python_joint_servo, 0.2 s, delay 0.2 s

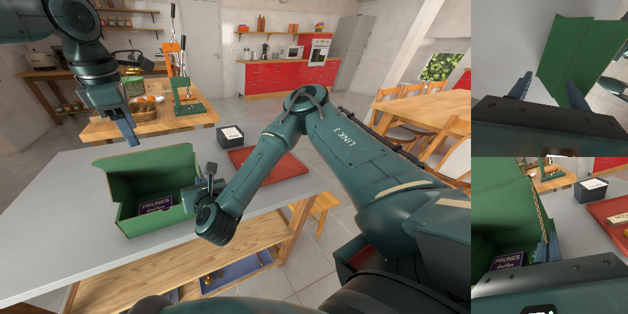R joints 102 21 -125 131 -164 101 128, 469 -92 107, 95 -7 -31, -8 -100 -1, 2. L joints 124 14 -107 72 119 -87 -32, 522 39 273, 15 -5 -99, -99 -6 -14, 66. Torso joints 324. Base. Head -26 36. Camera 108 -38 448, 73 -35 -59, -43 -90 0
right.servo_j([1.776, 0.361, -2.190, 2.285, -2.868, 1.756, 2.229])
right.gripper.move(0.002)
left.servo_j([2.172, 0.237, -1.861, 1.257, 2.072, -1.510, -0.559])
left.gripper.move(0.066)
torso.move(0.324)
base.move(0.000, 0.000, 0.000)
head.move(-0.450, 0.631)

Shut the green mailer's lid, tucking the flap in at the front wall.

right.servo_j([1.777, 0.364, -2.190, 2.283, -2.867, 1.748, 2.229])
right.gripper.move(0.000)
left.servo_j([2.143, 0.135, -1.833, 1.144, 2.075, -1.585, -0.688])
head.move(-0.448, 0.631)
